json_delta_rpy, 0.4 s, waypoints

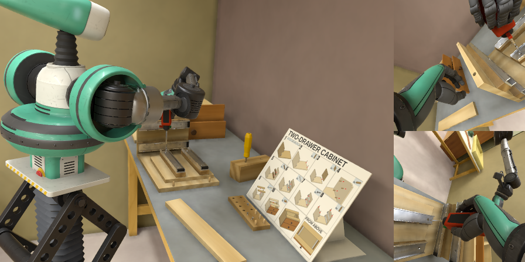R 542 145 227, 32 24 -92, -66 75 -4, 36, tips 15 19 124, 21 70 125, 4 70 125, -12 70 122, -29 65 109. L 578 343 208, 28 14 -95, -86 49 -18, 12, tips 16 -33 125, 24 -61 125, 7 -60 125, -10 -40 66, -21 -39 60. Base. Camera -508 -983 646, 71 64 -30, 68 -73 5

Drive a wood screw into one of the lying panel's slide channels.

{"right": {"position": {"x": -0.7, "y": 0.1, "z": -3.5}, "rotation": {"roll": 0.9, "pitch": -0.1, "yaw": 0.0}, "grip": 0.22, "thumb": {"thumb_x": 0.9, "thumb_y": 45.0, "thumb_z": -17.9}, "index": {"index_x": -0.5, "index_y": -24.1, "index_z": -8.2}, "middle": {"middle_x": 1.3, "middle_y": -15.0, "middle_z": -5.8}, "ring": {"ring_x": -0.5, "ring_y": -6.6, "ring_z": -1.6}, "little": {"little_x": 0.5, "little_y": -0.3, "little_z": 0.0}}, "left": {"position": {"x": -0.4, "y": 0.0, "z": 0.2}, "grip": 0.12, "thumb": {"thumb_x": -0.1, "thumb_y": 0.1, "thumb_z": 0.0}, "index": {"index_x": 0.1, "index_y": 0.5, "index_z": 0.5}, "ring": {"ring_x": -0.3, "ring_y": -0.1, "ring_z": -0.6}, "little": {"little_x": 0.2, "little_y": 0.1, "little_z": 0.0}}, "base": {"forward": 0.3, "left": 0.6, "turn_left": 0.0}}
